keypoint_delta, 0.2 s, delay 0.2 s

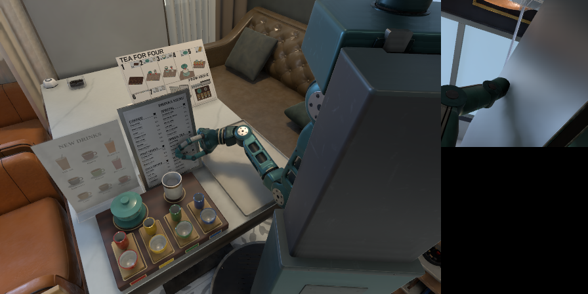R -138 619 621, -86 5 -51, 49 -21 -84, 1, tips 0 -14 152, 5 3 151, -5 3 148. Base. Camera 726, 1 69 72, 100 -2 0

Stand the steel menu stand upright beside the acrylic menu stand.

R500501500497504505502502496t500496500i502501500m498501500 B500500500
